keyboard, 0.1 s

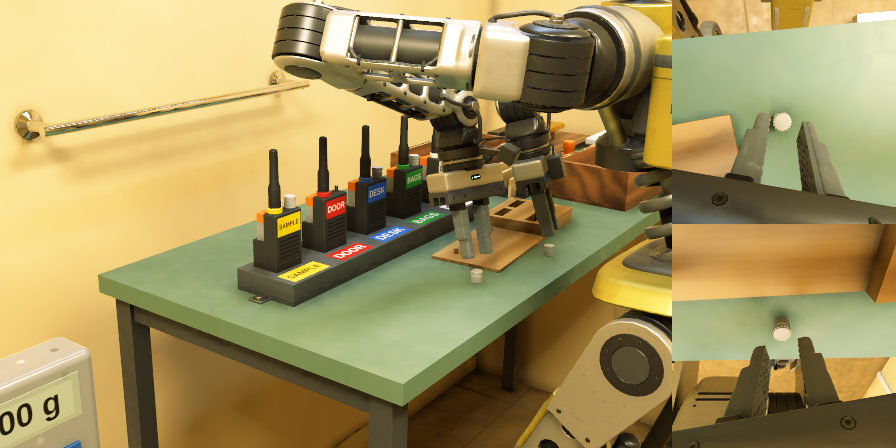R 347 425 1313, 27 95 -12, 39 0 92, 25. L 210 423 1199, 17 96 -24, -84 1 -55, 25. Base. Camera 1276, 0 31 95, 100 0 0

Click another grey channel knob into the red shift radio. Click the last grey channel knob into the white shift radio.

-
